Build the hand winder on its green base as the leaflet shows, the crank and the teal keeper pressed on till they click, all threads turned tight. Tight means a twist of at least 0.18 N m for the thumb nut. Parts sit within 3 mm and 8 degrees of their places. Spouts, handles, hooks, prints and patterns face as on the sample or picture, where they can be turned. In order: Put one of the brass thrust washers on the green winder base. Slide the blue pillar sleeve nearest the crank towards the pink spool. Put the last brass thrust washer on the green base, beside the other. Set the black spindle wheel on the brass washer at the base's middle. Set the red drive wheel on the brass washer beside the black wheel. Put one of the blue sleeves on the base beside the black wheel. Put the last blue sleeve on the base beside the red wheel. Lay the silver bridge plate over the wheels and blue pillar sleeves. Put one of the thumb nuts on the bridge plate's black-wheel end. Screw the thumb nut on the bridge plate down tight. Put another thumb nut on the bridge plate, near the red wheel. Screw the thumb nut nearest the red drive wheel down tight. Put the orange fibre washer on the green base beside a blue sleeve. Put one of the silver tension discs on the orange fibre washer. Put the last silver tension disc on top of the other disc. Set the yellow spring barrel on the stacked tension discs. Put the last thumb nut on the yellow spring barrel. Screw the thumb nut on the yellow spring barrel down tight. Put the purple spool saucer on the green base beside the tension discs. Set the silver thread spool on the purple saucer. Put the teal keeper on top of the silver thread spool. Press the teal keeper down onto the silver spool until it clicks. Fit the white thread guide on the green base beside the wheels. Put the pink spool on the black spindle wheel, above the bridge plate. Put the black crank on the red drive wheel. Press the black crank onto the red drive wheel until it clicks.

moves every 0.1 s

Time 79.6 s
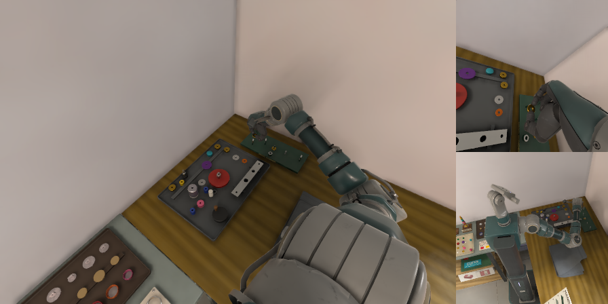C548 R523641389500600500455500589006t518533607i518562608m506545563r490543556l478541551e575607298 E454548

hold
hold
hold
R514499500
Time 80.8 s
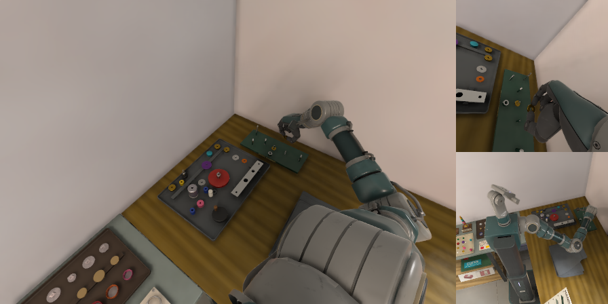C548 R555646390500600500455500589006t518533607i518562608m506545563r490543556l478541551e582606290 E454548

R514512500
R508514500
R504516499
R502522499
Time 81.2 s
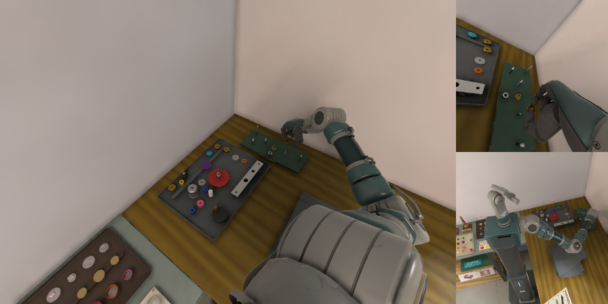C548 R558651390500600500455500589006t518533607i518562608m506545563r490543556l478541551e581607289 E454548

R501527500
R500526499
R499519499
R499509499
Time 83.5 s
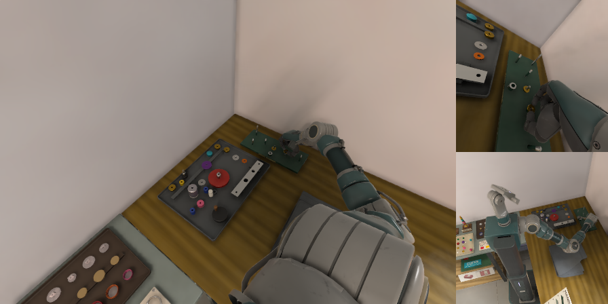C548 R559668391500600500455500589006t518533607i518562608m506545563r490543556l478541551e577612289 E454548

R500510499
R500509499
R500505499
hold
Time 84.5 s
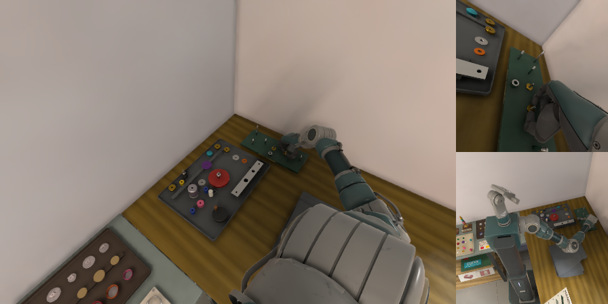C548 R559671391500600500455500589006t518533607i518562608m506545563r490543556l478541551e576613289 E454548

Rt500498500i500502500
Rt500497501i500503500
Rt499494502i499506500m500499504r500498503l501498502
Rt499495501m500498507r500499503l501497503
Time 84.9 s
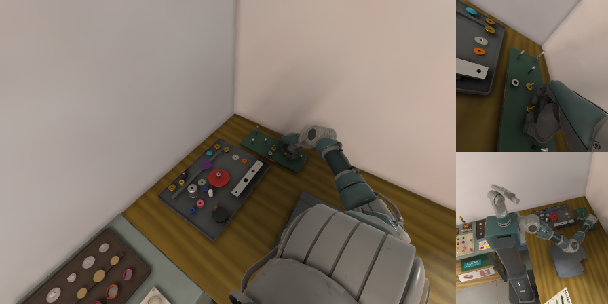C548 R559671391500600500455500589009t518530607i518564608m506545563r490543556l478541551e576613289 E454548

Rt499496500m500498507r500498507l501498505
Rt500498499m500499507r500499504
hold
Rt500500499m500500503r500500502l500500502
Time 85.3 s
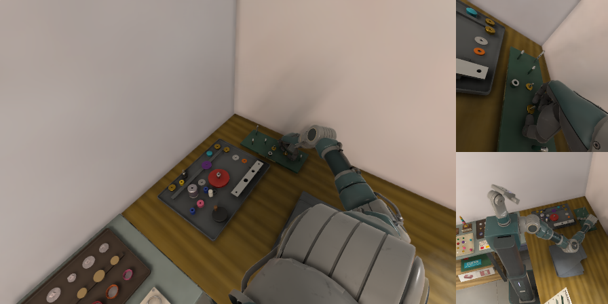C548 R559671391500600500455500589015t517526607i517568608m506543572r490541562l479539556e576613289 E454548

hold
Rm500500501r500500502
Rr500500502l501500502
hold
R499496499
R499489499r500499501
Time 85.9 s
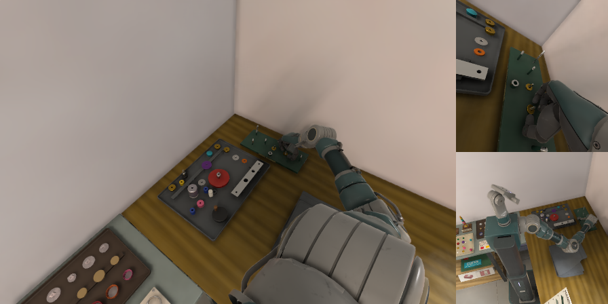C548 R559671391500600500455500589015t517526606i517568608m506543574r490541565l479539559e576613289 E454548

R499480499
R499471498
R499463498
R499457498
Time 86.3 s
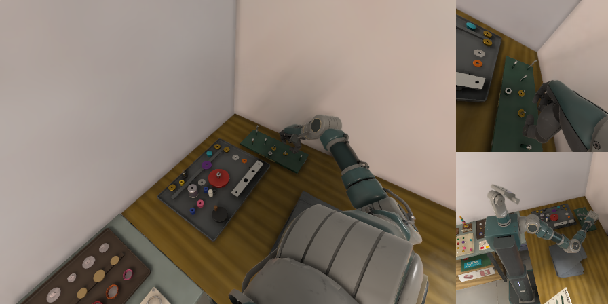C548 R559657391500600500455500589015t517526606i517568608m506543574r490540566l479539559e579610289 E454548

R499458498
R499464498
R499475498
R499488499
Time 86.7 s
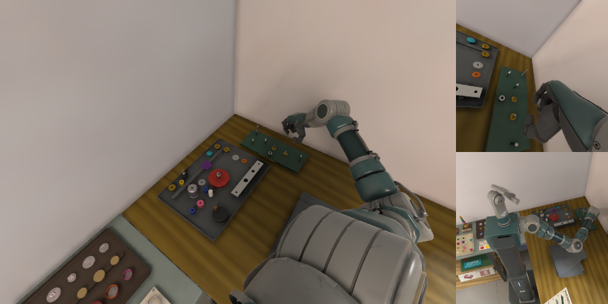C548 R559644391500600500455500589015t517526606i517568608m506543574r490540566l479539559e582606290 E454548

R500497499
hold
hold
Rt500499501i500501502m500500501
Rt501494509i500508511m499501512
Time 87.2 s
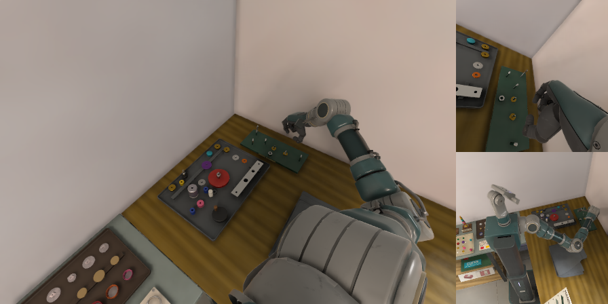C548 R559644391500600500455500589015t517526606i517569608m506543574r490540566l479539559e582605290 E454548

Rt500481517i501523517m498510532
Rt499469516i503532513m499538547
Rt501469508i506527505m500560538
Rt499480501i506514500m502547519
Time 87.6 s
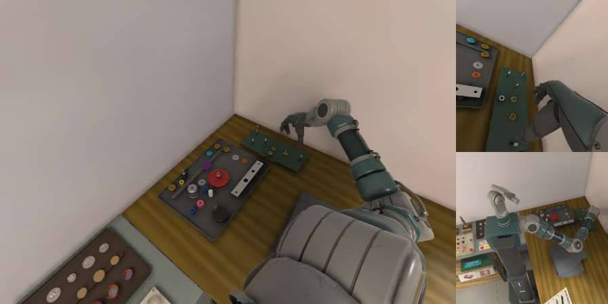C548 R559644391500600500455500589087t518493624i521603625m505587625r490540566l479539559e582605290 E454548

Rt498491498i504505499m502529502
Rm501512500
Rm500507500
Ri500501500
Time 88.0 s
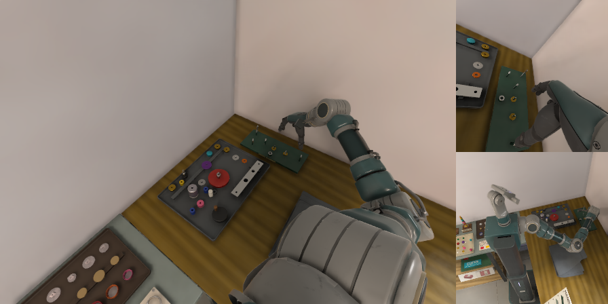C548 R559644391500600500455500589096t515488623i524605624m506606625r490540566l479539559e582605290 E454548

hold
hold
hold
R484499495500498500500t500504502i500495501m500496500
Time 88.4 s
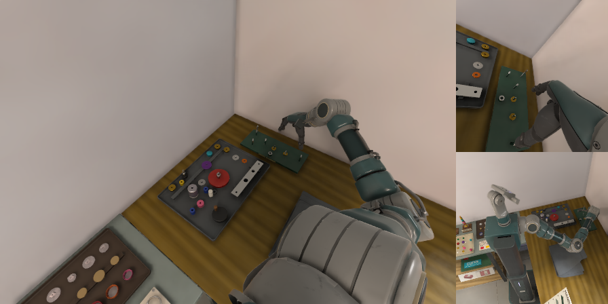C548 R559644391500600500455500589096t515488623i524606624m506606625r490540566l479539559e582605290 E454548

R468499490500496500500t500507502i500496501m500498500
R455499487500494500500t500513503i500494502m500496501r500500499l500501499
R448499485500493500500t500501500i500499500m500497500r500500501l500500501
R445499485500493500500t500498500l500500501
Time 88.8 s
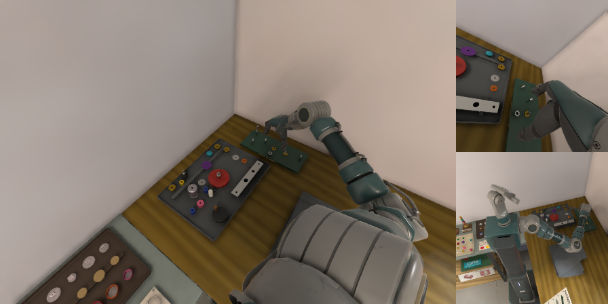C548 R539644386500600500447500585089t515496625i523600626m506602626r490540566l479539559e581607290 E454548

R445499485500493500500r500500501l500500501
R446499485500493500500i501505499
R446499485500493500500
R445499485500492500500
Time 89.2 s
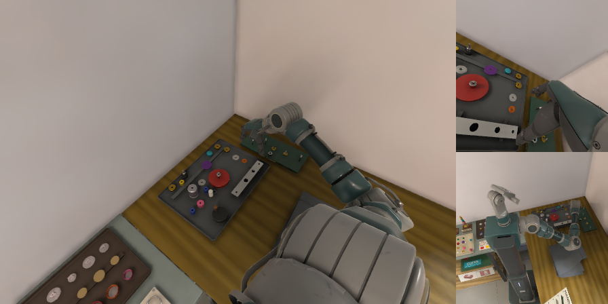C548 R516644380501600500439500579093t515493624i524601626m506601625r490540567l479539560e577609294 E454548

R445499485500492500500i500503499
R446499485500493501500
R446498484500493501500t500502500i500500499m500497500
R446499484500493500500t500507500i500495499m500491500
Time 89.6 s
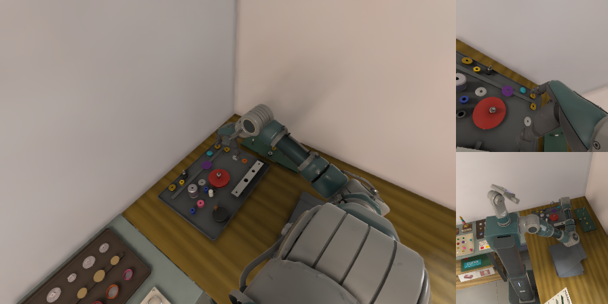C548 R493644374501600500431500572090t515494625i524599626m506599625r490540567l479539560e570611301 E454548

R446499485500493500500t500511500i500492499m500488500
R446500485500493501500t500510500m500488500
R447500485500493501500t500510499i500492499m500488500
R451501485500493500500t500510500i500488500m500488500
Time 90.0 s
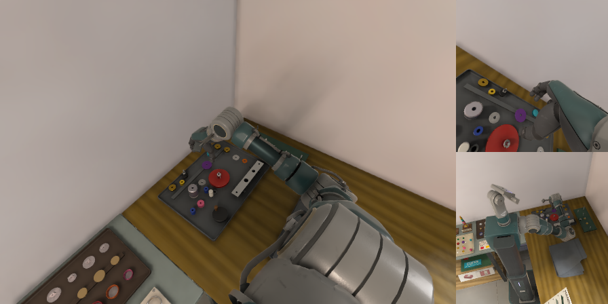C548 R473644369501600500424500565068t515505625i524591625m506586625r490540567l479539560e557614308 E454548

R456502487500494500500t500511500i500487500m500488500
R464504489500495501500t500511500i500487500m500488500
R471506491500496501500t500510500i500488500m500488500
R479508493500497500500t500509500i500488500m500493500
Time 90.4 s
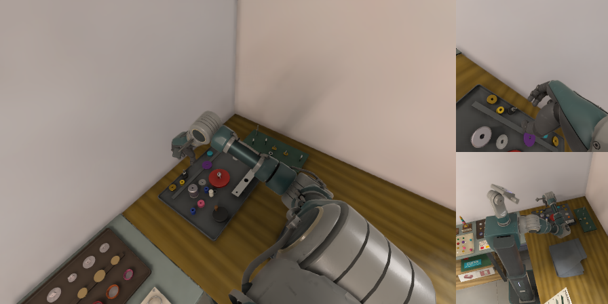C548 R458645365500600500420500559040t515518625i524575625m506571625r490540567l479539560e546617310 E454548

R484510495500498500500t500510500i500490500m500495500
R490514497t500508500i500495500m500497500
R495519497t500504500i500497500
R499520498
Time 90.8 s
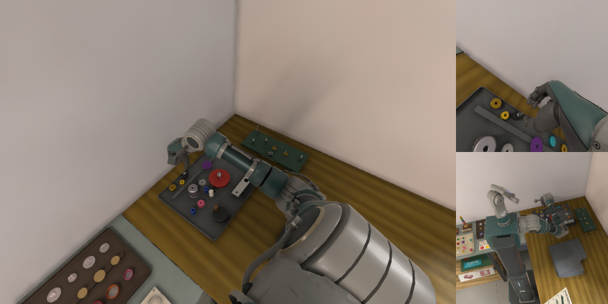C548 R453651364501600500418501558023t515528625i524566625m506565625r490540567l479539560e542619309 E454548

R500518499t501507498i499495499m500495499r500500498l500500498
R500511499t500504499i500498499m500498499r500500499l500500499
Rt500501500i501500500m500501500l501500500
Ri501502501m500502501r500500501
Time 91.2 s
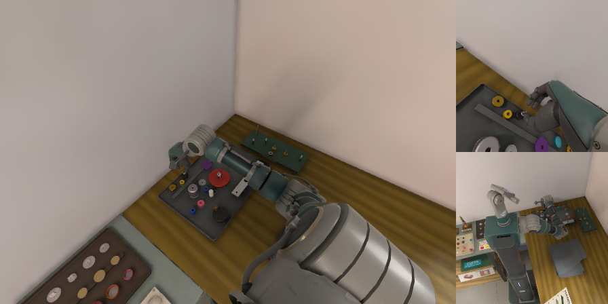C548 R453657364500600500418500558017t515531624i524563625m506563625r490540565l479539559e542621308 E454548

Rl500500501
Rt500499500
hold
R500499499500499500500
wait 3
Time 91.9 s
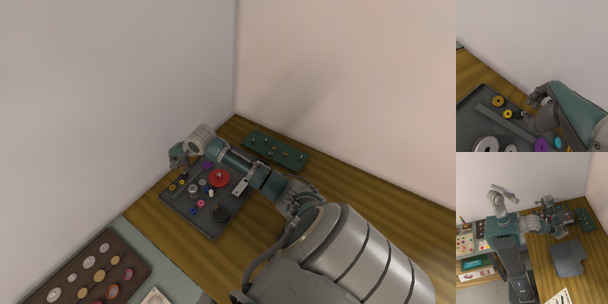C548 R453657364500600500418500557020t515529624i524565626m506564626r490540566l478539560e542621308 E454548

R501506498
R501512499
R501516499
R500515499
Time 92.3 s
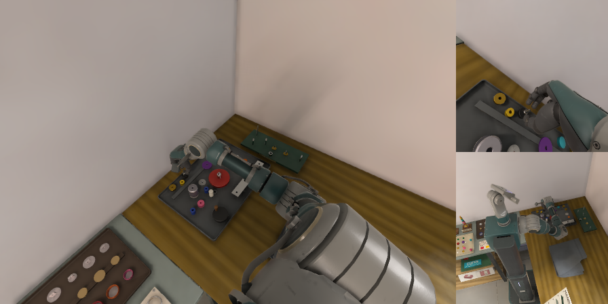C548 R453662364500600500418501557020t515529624i524565626m506564626r490540566l478539560e542621307 E454548

R500512498
R500508498501500501500
hold
hold
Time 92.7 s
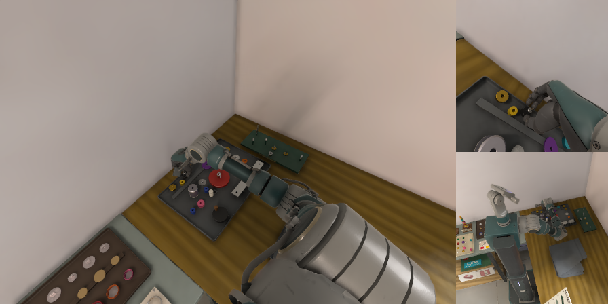C548 R453665364500600500418499557020t515529624i524565626m506564626r490540566l478539560e542622306 E454548

R500499499
Rt500504501i500494500m500494500
Rt500504501
Rt500505500i499494500m500494500
Rt500506499i499493499m500494499
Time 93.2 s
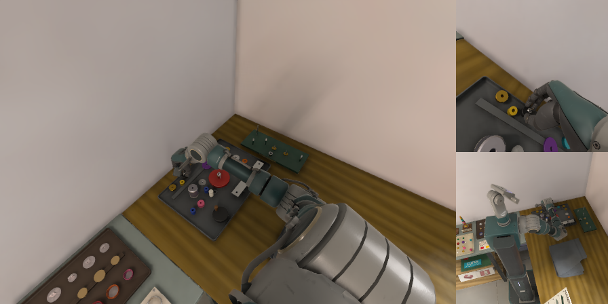C548 R453665364500600500418499557010t515533625i524558626m506558626r490540566l478539560e542622306 E454548

Rt500506500i500494500m500494500
Rt500505500i500494500m500494500
Rt500501500i500499500m500499500
Rt501505497i499498498m500498498r500500499l501500499
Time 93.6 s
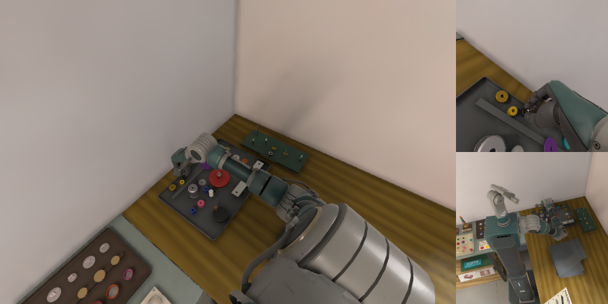C548 R453665364499600500418499557005t515535625i524555626m506554626r490540566l478539560e542622306 E454548

Rt501510496i499496498m500497497r500500497l501500497
Rt501513495i499494497m500495497
Rr500500497
Rt501511497i498494498r500500497l501500497
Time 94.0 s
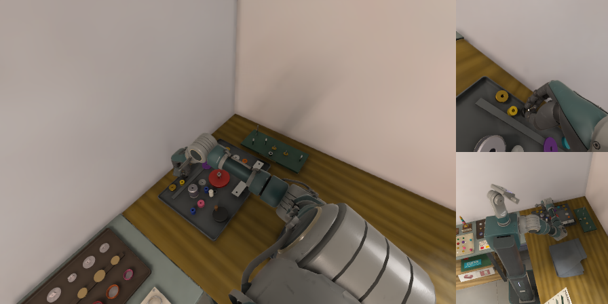C548 R453665364500600500418499557002t515537624i524554625m507554625r490540563l479539557e542622306 E454548

hold
Rr500500497
Rr500500497l500500498
R500496499
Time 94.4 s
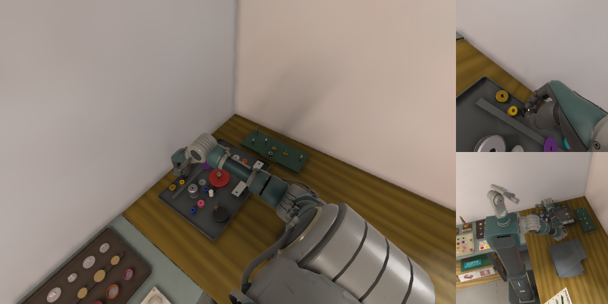C548 R453665364500600500418499557002t515537624i524555626m507554625r490540560l479539554e542622306 E454548

R500489499
R500479499r500501498l500501498
R500469498
R504459499500501499500
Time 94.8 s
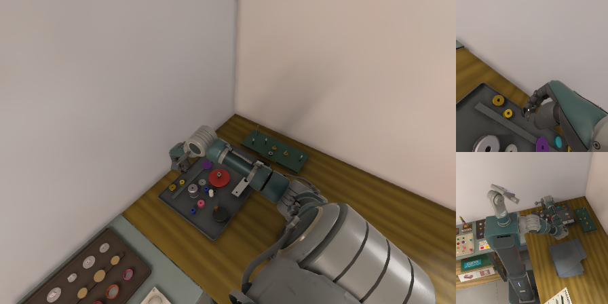C548 R453655364499600500418499557002t515537624i524555626m507554625r491541557l479540552e543621307 E454548

R510453502500502499500t502511497r499501499l500501499
R522458507500504500500
R537472512500507500500e524489501
R548486515500509500500r500502499l500501500
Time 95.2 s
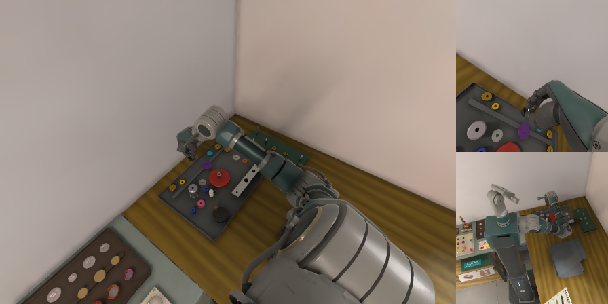C548 R465641368500600501423500564002t515537624i524555626m507554625r490541557l478541551e549616311 E454548

R551494517500510500500
R551498518500510500500
R551500518500510500500
R551499518500510500500
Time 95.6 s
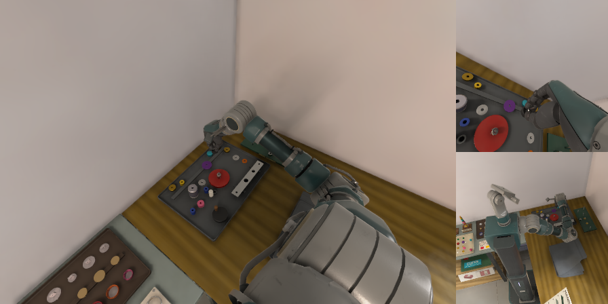C548 R484640375500600500432499573002t515537625i524555626m507554625r490543556l478542551e562612307 E454548

R551499518500510500500
R551499517500511499500
R551499518500511499500
R551499518500510500500
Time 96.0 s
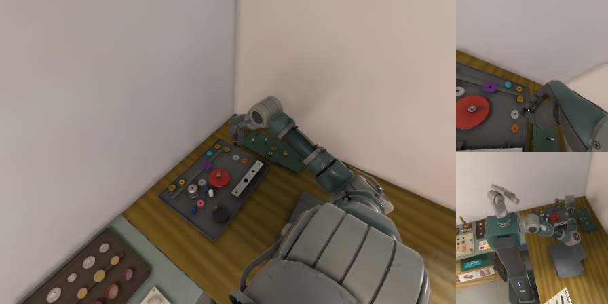C548 R505640383500600500444500583002t515537624i524555626m507554625r490543556l478542551e571608302 E454548

R552499518500510500500
R551499517501510500500
R550500518501510499500
R547502516500509499500
